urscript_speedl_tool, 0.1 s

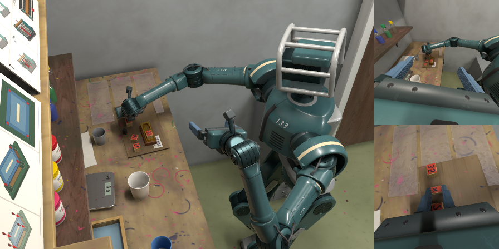R -282 1348 1375, -20 77 60, 95 0 32, 25. L 60 935 899, -39 36 85, 91 27 30, 110. Base. Camera 1387, -1 72 70, 100 1 0

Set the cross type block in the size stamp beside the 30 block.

speedl(in_tool([0.095, 0.000, -0.116, 0.06, 0.01, -0.08]), a=5) # right
rq_move(218) # right
speedl(in_tool([0.000, 0.000, 0.000, 0.00, 0.00, 0.00]), a=5) # left
rq_move(0) # left
set_base([0.000, 0.000, 0.00])
